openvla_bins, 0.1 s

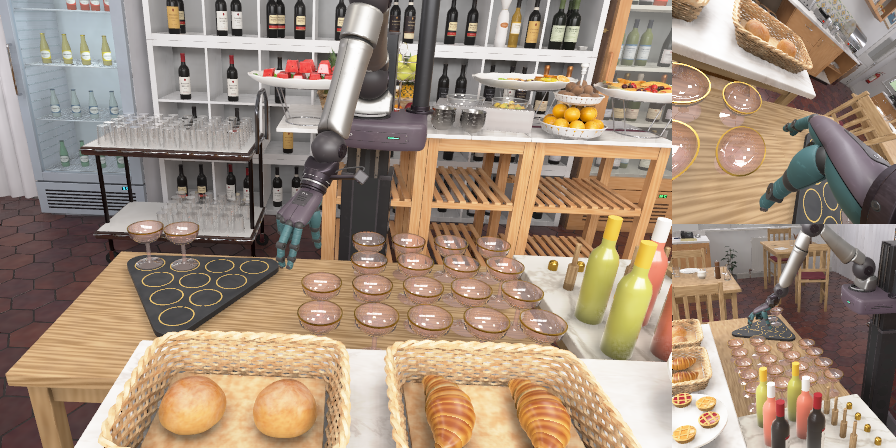R -73 63 1074, -4 92 39, -54 31 -79, 96, tips 16 -12 123, 24 104 125, 6 106 125, -10 40 66, -22 39 59. Base. Camera 639, 4 -92 -39

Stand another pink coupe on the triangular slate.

134 133 126 128 128 128 255 128 128 128 128 128 128 128 128 128 128 128 128 128 128 128 128 128 128
